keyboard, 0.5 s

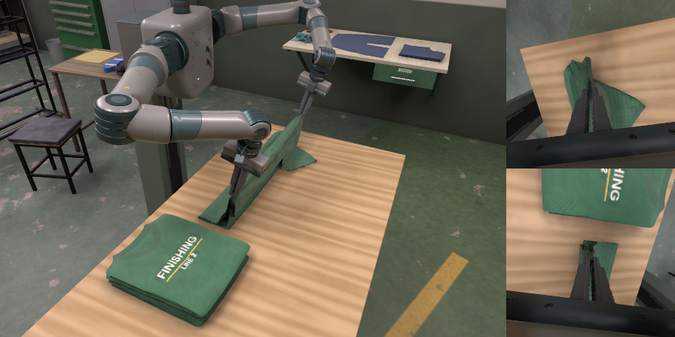R -49 709 896, -23 97 12, -87 -26 42, 5. L 223 710 1459, -24 96 11, 87 27 -42, 7. Base. Camera 872, 1 57 82, 100 -1 0

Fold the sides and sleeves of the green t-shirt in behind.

R> d28 f36 s14 i2 j5 z2 L> d28 f36 s14 i3 j5
